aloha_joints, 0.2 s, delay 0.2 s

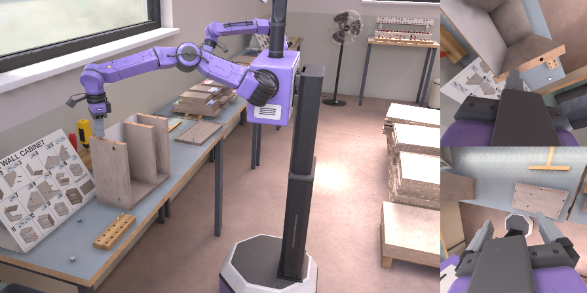R joints 170 64 20 116 -29 -76 38, 461 -275 1172, 20 37 -91, 23 -92 -32, 94. L joints 119 9 -39 49 57 -91 -148, 605 493 1104, 1 1 -100, -66 75 0, 0. Torso joints 828. Base. Camera -160 1642 1663, 24 -88 -42, -96 -27 1
[2.080, 0.158, -0.683, 0.849, 1.001, -1.589, -2.576, 0.00, 2.961, 1.119, 0.342, 2.019, -0.507, -1.331, 0.669, 1.00, 0.828, 0.000, 0.000, 0.000]

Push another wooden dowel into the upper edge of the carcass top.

[2.134, 0.160, -0.692, 0.871, 0.989, -1.622, -2.521, 0.00, 2.966, 1.120, 0.340, 2.021, -0.506, -1.334, 0.671, 1.00, 0.828, 0.000, 0.000, 0.000]
